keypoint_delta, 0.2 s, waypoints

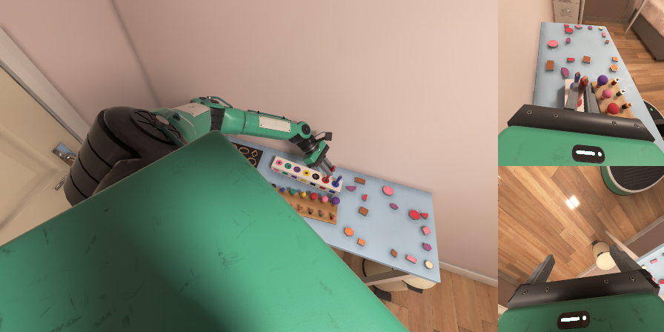R 623 608 -293, 0 100 0, -62 0 79, 110. L 327 745 456, 67 58 -47, -58 0 -82, 12. Base. Head 52 57. Camera 863, 0 84 54, 100 0 0

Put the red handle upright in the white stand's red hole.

R500500500 L501509501506499510493499491 B500500500
